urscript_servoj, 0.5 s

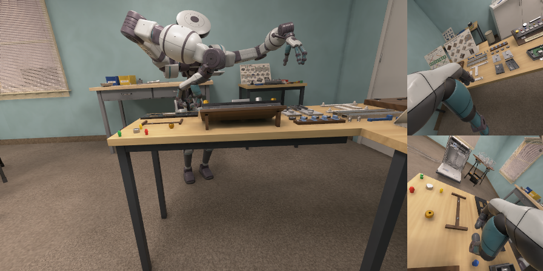R joints 146 26 -125 88 -66 107 4, 727 -205 824, -7 -5 -100, -68 -73 8, 4, tips 24 41 134, 26 76 135, 9 54 93. L joints 107 110 -54 121 95 -66 16, 520 572 1020, 0 0 -100, -100 0 0, 119, tips 22 14 152, 30 -130 154, 6 -130 154. Torso joints 271. Base. Camera 1595 -401 969, -91 27 -31, 30 95 -5
servoj([2.5473, 0.4523, -2.1835, 1.5277, -1.1473, 1.8733, 0.0705]) # right
rq_move(246) # right
set_thumb([0.024, 0.041, 0.134]) # right
set_index([0.026, 0.076, 0.135]) # right
set_middle([0.009, 0.054, 0.093]) # right
servoj([1.8715, 1.9205, -0.9413, 2.1169, 1.6649, -1.1473, 0.2794]) # left
rq_move(0) # left
set_thumb([0.022, 0.014, 0.152]) # left
set_index([0.030, -0.130, 0.154]) # left
set_middle([0.006, -0.130, 0.154]) # left
set_torso([0.271])
set_base([0.000, 0.000, 0.0000])

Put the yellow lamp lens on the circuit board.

servoj([2.5753, 0.6149, -2.2536, 1.4787, -1.2887, 1.8635, -0.1274]) # right
set_thumb([0.024, 0.040, 0.133]) # right
set_index([0.027, 0.076, 0.136]) # right
set_middle([0.009, 0.054, 0.092]) # right
servoj([1.8710, 1.9195, -0.9398, 2.1165, 1.6641, -1.1499, 0.2798]) # left
set_base([0.000, 0.000, -0.0003])
